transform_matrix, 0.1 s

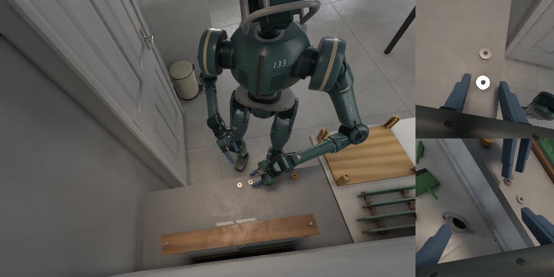R 292 -73 46, 42 60 -68, 83 5 56, 110. L 392 51 36, 29 -58 -76, -89 -45 0, 44. Base. Camera 715 101 1076, -40 -29 -87, -33 93 -16
right matrix: -0.367 0.828 0.424 0.292 0.801 0.050 0.597 -0.073 0.473 0.559 -0.681 0.046; gripper: 0.110
left matrix: 0.344 -0.895 0.285 0.392 -0.681 -0.447 -0.580 0.051 0.646 0.005 -0.763 0.036; gripper: 0.044
base: 0.000 0.000 0.000

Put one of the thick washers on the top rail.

right matrix: -0.368 0.828 0.424 0.293 0.800 0.049 0.597 -0.073 0.474 0.559 -0.681 0.046
left matrix: 0.343 -0.894 0.287 0.396 -0.682 -0.448 -0.579 0.044 0.646 0.003 -0.763 0.023
